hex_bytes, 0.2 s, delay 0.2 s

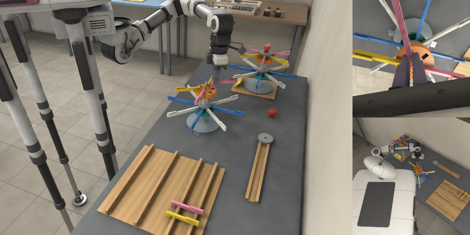R 150 523 921, -4 100 0, 11 0 -99, 7. Base. Camera 1538, 0 61 79, 100 1 0

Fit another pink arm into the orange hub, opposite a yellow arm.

7FF80281D7FD80E7F1FFF800800800
